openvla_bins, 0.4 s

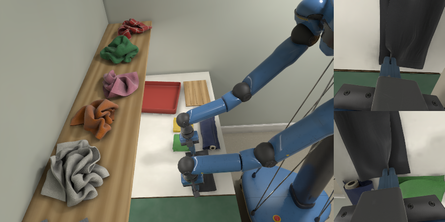R 143 218 1327, 27 78 57, -96 19 19, 2. L 141 366 1167, 26 62 74, 96 -18 -19, 2. Base. Camera 1855, -8 -73 -68

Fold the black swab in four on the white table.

128 128 128 128 128 128 46 128 128 128 128 128 128 35 128 128 128
